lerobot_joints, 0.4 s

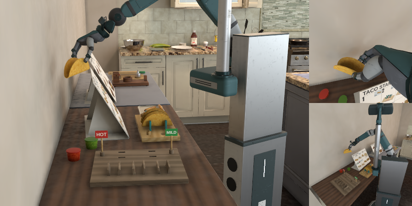R joints -66 29 92 12 46, 300 638 366, -28 44 -85, 86 52 -2, 36, tips 15 21 124, 22 72 125, 4 71 125. Torso joints 807. Base. Camera -1263 1253 597, 82 -51 -25, -53 -85 -1
{"j1.pos": -66.5, "j2.pos": 29.0, "j3.pos": 92.2, "j4.pos": 12.3, "j5.pos": 46.4, "grip.pos": 37, "thumb_x.pos": 15.1, "thumb_y.pos": 20.9, "thumb_z.pos": 124.4, "index_x.pos": 21.8, "index_y.pos": 72.1, "index_z.pos": 125.3, "middle_x.pos": 3.7, "middle_y.pos": 71.2, "middle_z.pos": 125.4, "t1.pos": 807.0, "forward.pos": 0.0, "left.pos": 0.0, "turn_left.pos": 0.0}

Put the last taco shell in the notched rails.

{"j1.pos": -66.7, "j2.pos": 28.7, "j3.pos": 92.5, "j4.pos": 12.2, "j5.pos": 46.5, "grip.pos": 22, "thumb_x.pos": 15.8, "thumb_y.pos": 24.1, "thumb_z.pos": 124.0, "index_x.pos": 21.7, "index_y.pos": 69.8, "index_z.pos": 124.9, "middle_x.pos": 3.7, "middle_y.pos": 70.5, "middle_z.pos": 125.3, "t1.pos": 807.0, "forward.pos": -34.1, "left.pos": 0.3, "turn_left.pos": -1.3}
